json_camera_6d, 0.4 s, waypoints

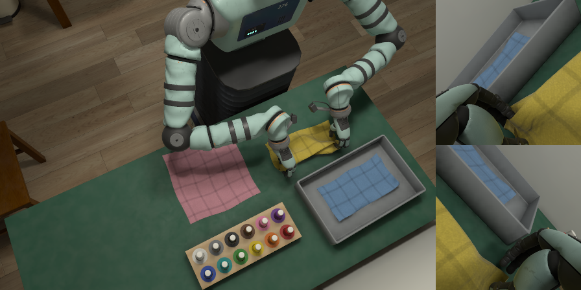R 218 71 1183, -2 37 93, 45 84 -32, 22, tips 12 22 105, 18 57 105, 4 57 105. L 397 -18 1220, 0 37 93, -45 -83 33, 25, tips 13 -20 105, 18 -58 106, 3 -58 106. Base. Camera 1152, 1 -36 -93
{"right": {"position": [0.218, 0.071, 1.183], "rotation": [0.894, -0.409, 0.181, 0.447, 0.835, -0.320], "gripper": 0.022, "thumb": [0.012, 0.022, 0.105], "index": [0.018, 0.057, 0.105], "middle": [0.004, 0.057, 0.105]}, "left": {"position": [0.397, -0.018, 1.220], "rotation": [-0.893, 0.417, -0.168, -0.450, -0.830, 0.329], "gripper": 0.025, "thumb": [0.013, -0.020, 0.105], "index": [0.018, -0.058, 0.106], "middle": [0.003, -0.058, 0.106]}, "base": [0.000, 0.000, 0.000]}

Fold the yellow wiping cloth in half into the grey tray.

{"right": {"position": [0.217, 0.070, 1.183], "rotation": [0.894, -0.410, 0.181, 0.447, 0.835, -0.320], "gripper": 0.024, "thumb": [0.013, 0.022, 0.104], "index": [0.018, 0.057, 0.105], "middle": [0.004, 0.058, 0.105]}, "left": {"position": [0.396, -0.018, 1.219], "rotation": [-0.893, 0.417, -0.168, -0.450, -0.831, 0.329], "gripper": 0.026, "thumb": [0.013, -0.020, 0.105], "index": [0.018, -0.059, 0.105], "middle": [0.004, -0.059, 0.105]}, "base": [0.000, 0.000, 0.000]}
